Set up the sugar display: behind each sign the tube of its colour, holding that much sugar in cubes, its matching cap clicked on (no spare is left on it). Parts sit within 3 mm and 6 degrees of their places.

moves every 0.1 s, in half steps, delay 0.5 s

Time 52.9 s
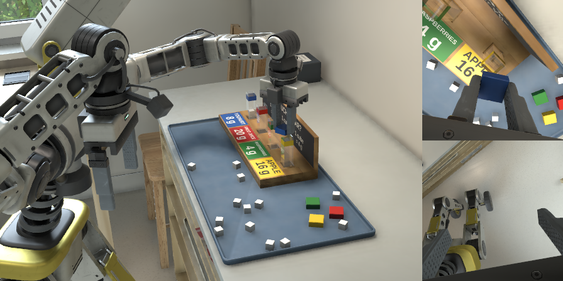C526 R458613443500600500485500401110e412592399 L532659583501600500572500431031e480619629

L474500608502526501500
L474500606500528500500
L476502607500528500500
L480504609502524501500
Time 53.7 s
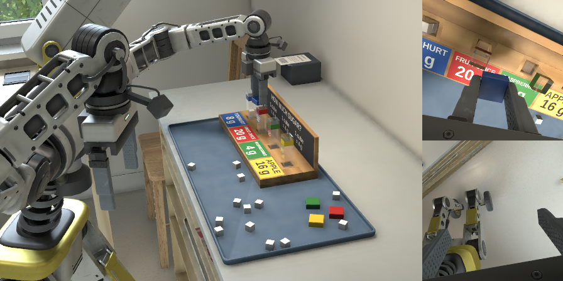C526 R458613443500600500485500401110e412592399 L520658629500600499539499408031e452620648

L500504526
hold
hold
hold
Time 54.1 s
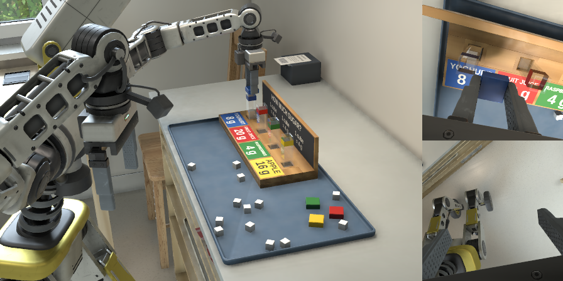C526 R458613443500600500485500401110e412592399 L517659649500600500527500404031e446619650

L503504499
L502508501
L502518501
L500522500
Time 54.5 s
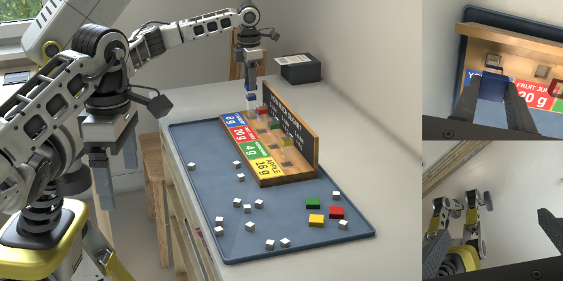C526 R458613443500600500485500401110e412592399 L516660659500600500524500403031e446619650

L500516500
hold
L500502500
hold
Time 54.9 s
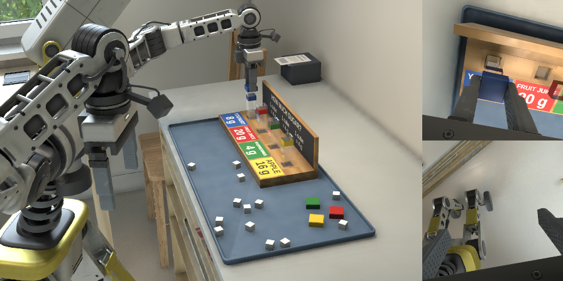C526 R458613443500600500485500401110e412592399 L517662659500600500524500403031e446619650

L500502500
L500510500
L500518500
L500528500
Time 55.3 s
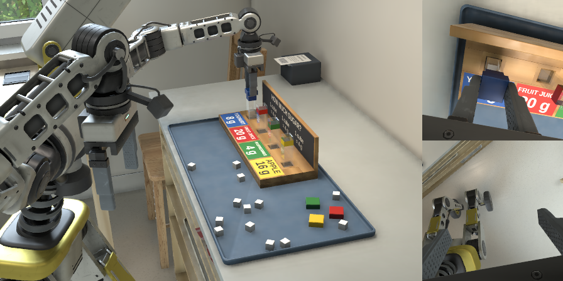C526 R458613443500600500485500401110e412592399 L517665659500600500524500403031e446620650

L500536500
hold
L502536501
hold
hold
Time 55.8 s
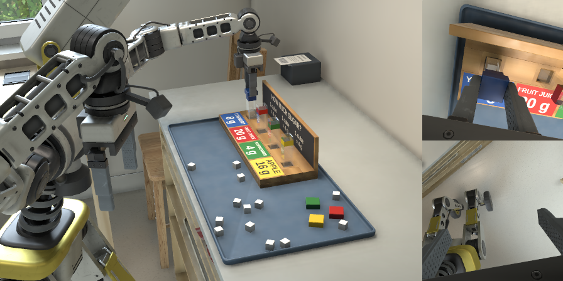C526 R458613443500600500485500401110e412592399 L517665659501600501524500403031e446620650

L502512501
L502492501
L500488500
hold
hold
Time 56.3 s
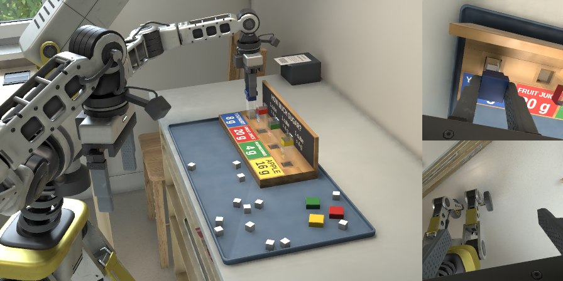C526 R458614443500600500485500401110e412592399 L517665659502600501524501403031e445620650

hold
L502506501
L502510501500500500513
L500510500
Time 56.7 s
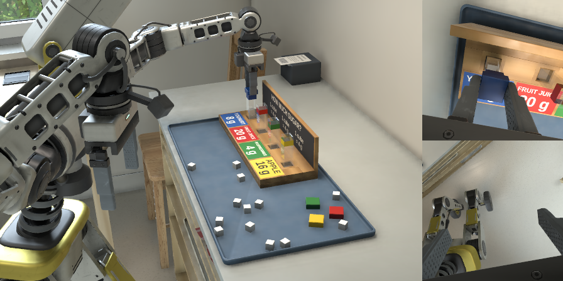C526 R458613443500600500485500401110e412592399 L517664659500600500524500403031e446620650

hold
hold
hold
hold
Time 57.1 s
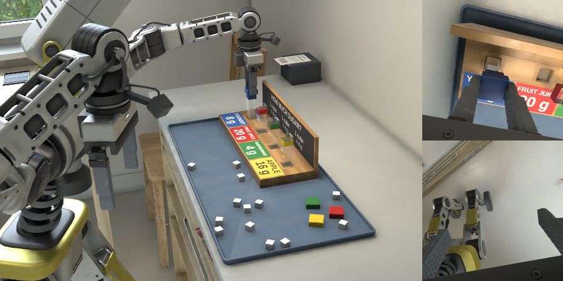C526 R458613443500600500485500401110e412592399 L517664659500600500524500403031e446620650

hold
hold
L501480498
L499458493500500500488
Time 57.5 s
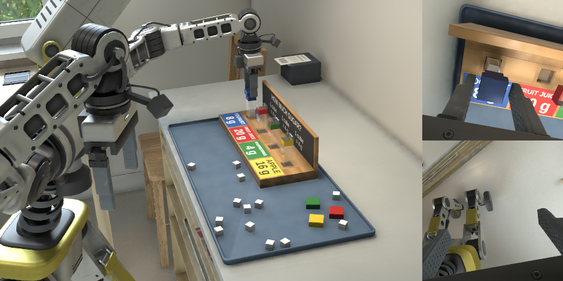C526 R458613443500600500485500401110e412592399 L517665659500600500524500403044e446620650

L494446467
L489448439500498500500
L482464414500492500500
L478482399499486502500
L478502393499482502500
